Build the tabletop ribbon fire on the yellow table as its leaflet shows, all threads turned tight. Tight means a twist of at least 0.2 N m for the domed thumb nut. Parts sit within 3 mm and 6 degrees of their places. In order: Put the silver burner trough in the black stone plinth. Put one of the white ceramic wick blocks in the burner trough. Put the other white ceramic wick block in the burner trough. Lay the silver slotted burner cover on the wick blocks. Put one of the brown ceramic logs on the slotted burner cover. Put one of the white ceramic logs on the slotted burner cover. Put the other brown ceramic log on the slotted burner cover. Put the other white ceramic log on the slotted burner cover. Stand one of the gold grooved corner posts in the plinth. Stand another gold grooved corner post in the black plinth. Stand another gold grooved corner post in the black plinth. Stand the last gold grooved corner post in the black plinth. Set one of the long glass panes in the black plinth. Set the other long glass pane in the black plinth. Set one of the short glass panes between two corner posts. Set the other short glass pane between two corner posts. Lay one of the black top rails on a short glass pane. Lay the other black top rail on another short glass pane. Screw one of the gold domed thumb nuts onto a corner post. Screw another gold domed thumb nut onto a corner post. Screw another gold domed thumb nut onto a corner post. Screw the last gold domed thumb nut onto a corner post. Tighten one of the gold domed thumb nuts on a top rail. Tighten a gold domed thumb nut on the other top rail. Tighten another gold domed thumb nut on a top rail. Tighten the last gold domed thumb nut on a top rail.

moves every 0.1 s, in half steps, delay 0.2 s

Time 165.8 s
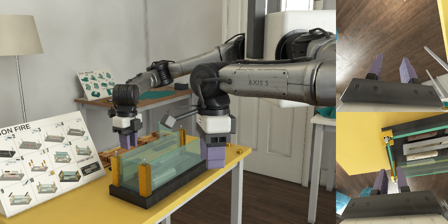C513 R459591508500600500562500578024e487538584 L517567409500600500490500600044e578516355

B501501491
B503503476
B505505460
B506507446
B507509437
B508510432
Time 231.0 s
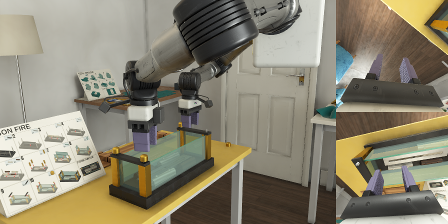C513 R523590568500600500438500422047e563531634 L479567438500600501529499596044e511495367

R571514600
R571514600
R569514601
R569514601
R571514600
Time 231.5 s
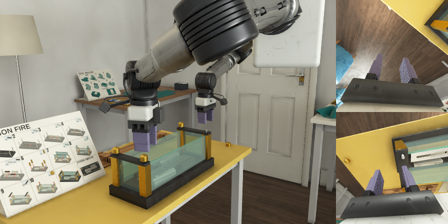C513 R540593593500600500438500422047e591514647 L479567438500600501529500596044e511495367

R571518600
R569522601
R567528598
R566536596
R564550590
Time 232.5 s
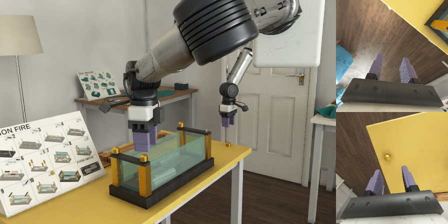C513 R575619641500600500438500422047e611499650 L479567438500600500529500596044e511495367

R500534506
R501512502500500500500
hold
hold
hold
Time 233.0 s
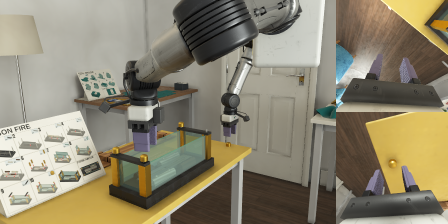C513 R575626643500600500438500422047e608505649 L479567438500600500529500596044e511495367

hold
hold
R499498498
hold
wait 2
R501524502
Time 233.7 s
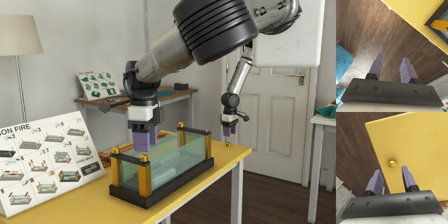C513 R575626642500600500438500422047e608505649 L479567438500600500529500596044e511495367

R501548502
R499564498
R500564500500500500460
R502544499500500500460
R502522499500500500460
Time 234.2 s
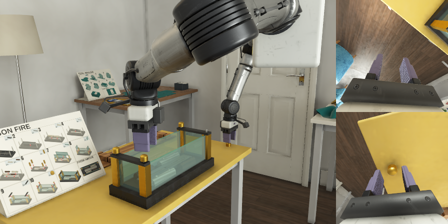C513 R575639643500600500438500422047e603515647 L479567438500600500529500596044e511495367

R501508502
hold
R500500500500500500461
hold
hold
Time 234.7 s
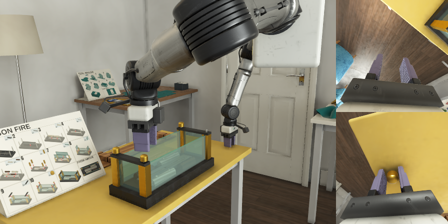C513 R575641643500600500438500422027e602517646 L479567438500600500529500596044e511495367

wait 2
R498474494 L490506522500486500503
R492446486 L479514548500470500500
R478424468 L470522578500454500500e432532555
R464416441 L462526594500440500500
R452422418 L457528603500434500503
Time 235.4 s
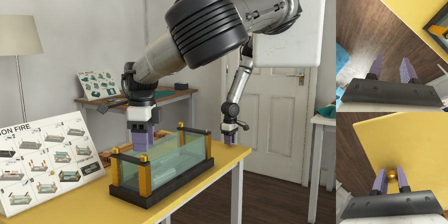C513 R574633640500600500438500422026e606510648 L476569444500600500514500599044e502499374

R446430408 L456530607500430500500
R444436402 L455530608500430500500
R443438400 L455530608500430500500
R443438400e467518499 L456530607501430502500e452542603
R443438400 L456530607501430502500
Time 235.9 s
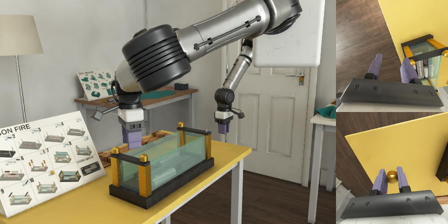C513 R559612615500600500438500422026e605507649 L463578476500600500448500585047e484513399

R443438400 L455530608501430502500
R445440400 L455532608500430500500
R445446402 L457532605500432500500
R446456408 L459528598501436502500
R459486428e433548474 L466522579501448502500e495514591
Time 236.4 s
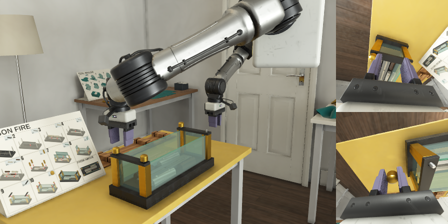C513 R545596590500600500438500422026e591517646 L452586502501600499409501542047e477524430

R473514453 L474516557501462502500
R488518477 L485508530501478502500
hold
hold
hold
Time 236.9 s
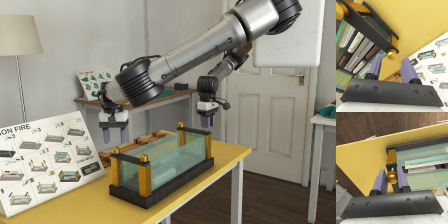C513 R537595577500600500438500422026e581526642 L446590518500600500400500506047e476527445

hold
R500500500
R498502501
R496506502
R498508501
R500510500
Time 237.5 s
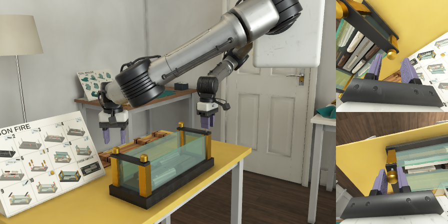C513 R537596577500600500438500422026e581526642 L446590518500600500400500507047e476527444

R501510502
R501512502
R500512500
hold
hold
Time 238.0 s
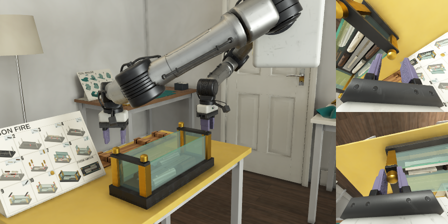C513 R537599577500600500438500422026e581527641 L446590518500600500400500507047e476527444

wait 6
R498500501500500500514
hold
hold
hold
hold
hold
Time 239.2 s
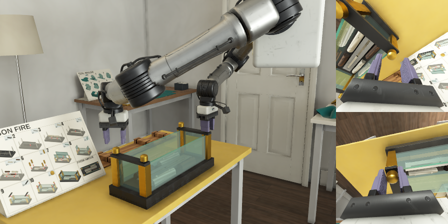C513 R537599577500600500438500422038e581527641 L446590518500600500400500507047e476527444

hold
hold
R500500500500454500500 L500520500500496500495
R500500500500408500500 L500540500500494500500
R499500503500390500503 L502544499500494500500
R498500501500388500500e474478506 L500534500
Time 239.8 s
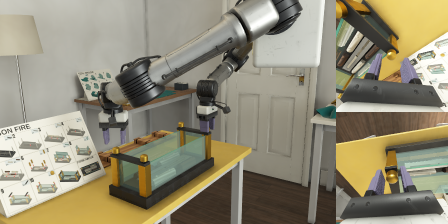C513 R537599577500600500458500409040e579526641 L446593518500600500400500505047e477529445

R498500501500390500500 L498518501
R498498501500390500500 L500506500
R500500500500388500500
R500500500500388500500e473478503
R500500500500390500500
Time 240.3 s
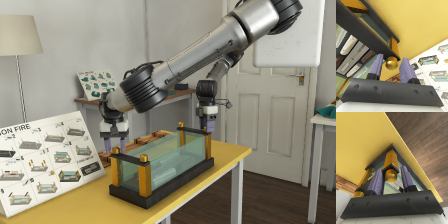C513 R536599577500600500565500424043e573521643 L446599518500600500400500503042e479531447

R498498501500388500500
R500500500500388500500e470476502
R500500500500390500500
R498500501500390500500
R500500500500388500500
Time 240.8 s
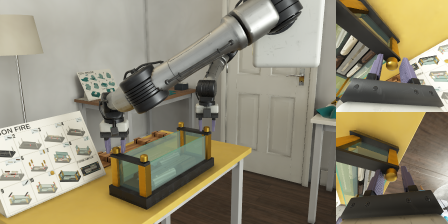C513 R536599577500600500600500507043e566514643 L446599518500600500400500503042e479531447

R500500500500388500500e464472496
R500500500500390500500e475480498
R498498501500390500500e494492500
R503500501499390498500e495496498 L500500500
R501500502500388500500e497498499
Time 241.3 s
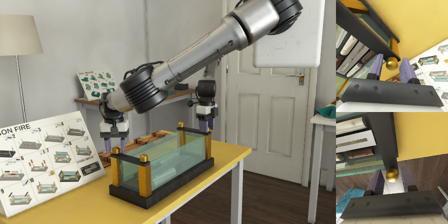C513 R536599577500600500545500589043e559509643 L446599518500600500400500503042e479531446

R498500501500388500500e500500500
R500500500500388500500e492496497
R500500500500396500500
R498500501500436500500
R498500501500478500500
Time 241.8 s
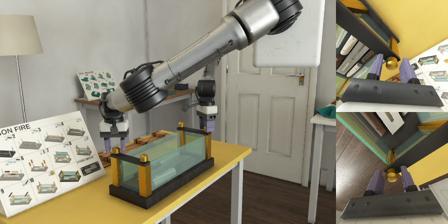C513 R536599577500600500438500579043e557507642 L446599518500600500400500503042e479531447

hold
hold
R500500500500500500460 L500500500500500500460
R499500498500500500460 L503500501500500500460
R501500497500500500460 L503500501500500500460
R500500500500508500500 L500500500500508500463
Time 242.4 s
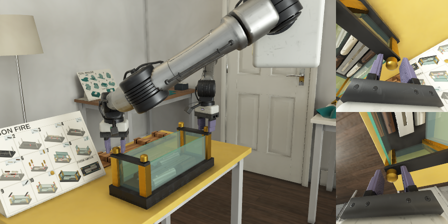C513 R536599577500600500431500572043e555507642 L446599518500600500400500503041e479531447

R500500500500550500463 L500500500500548500500
R502500499500594500500 L502500499500594500500e489482500
R502500499500616500500 L502500499500616500500
R502500499500620500500 L502500499500618500500
R502500499500620500500 L502500499500620500500e488478503
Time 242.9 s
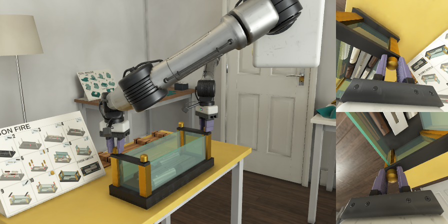C513 R536599577500600500481500598026e561511643 L446599518500600500418500557026e477528447

R502500499500618500500 L502500499500620500500
R501500497500618500500 L500500500500618500500
R501500497500620500500 L500500500500618500500
R501500497500620500500 L500500500500620500500e490480507
R501500497500618500500 L502500499500620500500
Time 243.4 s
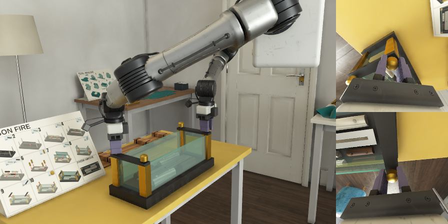C513 R536599578500600500573500569026e571518643 L446599518500600500503500600026e475524447

R501500497500618500500e520520496 L500500500500618500500
R501500497500620500500 L500500500500618500500
R501500497500620500500 L500500500500620500500
R498500496500618500500 L500500500500620500500e494484507
R498500496500618500500 L500500500500620500500
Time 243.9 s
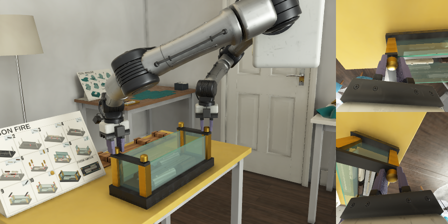C513 R536599578500600500589500455026e577524642 L446599518500600500595500531026e473520449

R498500496500620500500 L500500500500618500500
R499500498500620500500e521520493 L502500499500618500500e495486504
R499500498501618502500 L502500499500620500500
R499500498501618502500 L500500500500620500500
R499500498500618500500 L502500499500618500500e495488504
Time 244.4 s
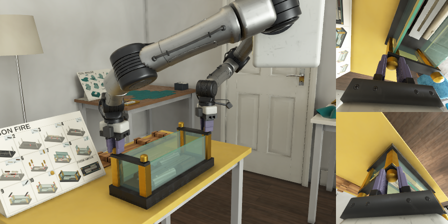C513 R536599578501600500510500400026e584530640 L446599518500600500577500436026e472516450

R497500499500618500500 L502500499500618500500
R497500499500620500500e519520488 L502500499500620500500
R497500499500620500500 L502500499500620500500
R500500500500610500511 L502500499500612500511
R500500500500570500500 L502500499500570500500e497492503
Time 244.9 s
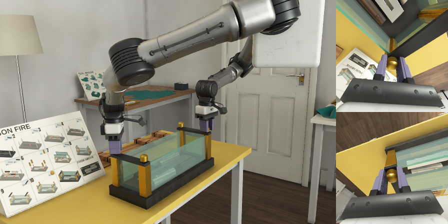C513 R536599577500600500415500447026e590536637 L446599518500600500477500403026e471514451

R500500500502526499500 L502500499500526500500
hold
hold
L500500500
L498500501
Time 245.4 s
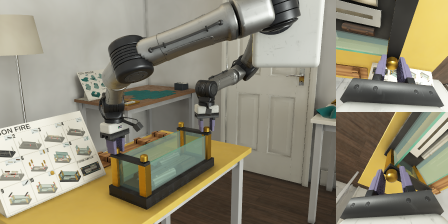C513 R536599577501600500401501487037e592538635 L446599518500600500439500421036e470513451

hold
hold
R500500500500454500500 L500500500500452500500
R500500500498408501500 L500500500500404500500
R500500500498392501500e475474517 L500500500500388500500e503508497
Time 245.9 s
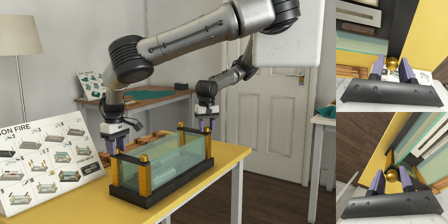C513 R536599577500600500404501473037e591537635 L446599518500600500450500413037e471513451

R500500500500390500500 L500500500500386500500
R498500501500390500500 L498500501500386500500e503506497
R500500500500390500500 L500500500500386500500
R500500500500390500500 L500500500500386500500
R500500500500390500500 L502502499500386500500e503508497
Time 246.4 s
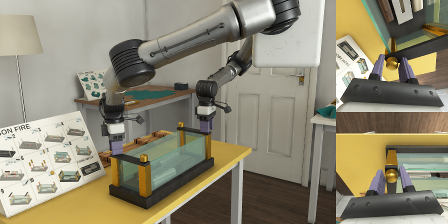C513 R536599577500600500483500402037e585531639 L446599518500600500560500420037e471516450

R500500500500390500500 L500500500500386500500
R500500500500390500500 L500498500500386500500
R500500500500390500500e475478508 L500500500500386500500e505510496
R500500500500390500500 L500502500500386500500
R498498501500390500500 L498500501500386500500
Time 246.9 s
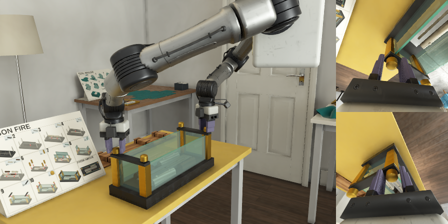C513 R536599577499600500576501434037e579526641 L446599518500600500599500514037e473519449

R500500500500390500500 L502500499500384500500e505512496
R502500499500390500500 L502500499500386500500
R500500500500390500500 L498498501500386500500
R500500500500388500500e471478504 L500500500500386500500e505512496
R500500500500390500500 L500502500500386500500
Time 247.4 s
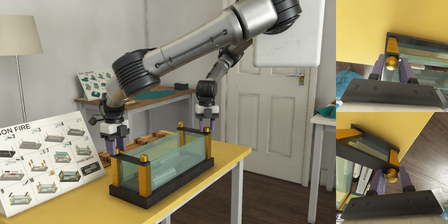C513 R536599577500600500598501521037e574521643 L446599518500600500545500589037e474522448

R500498500500390500500 L498500501500386500500
R500498500500390500500 L500500500500386500500e507514497
R500500500500390500500 L502500499500386500500
R500500500500390500500 L499500498500386500500
R500500500500390500500e464474498 L500500500500386500500e510516498
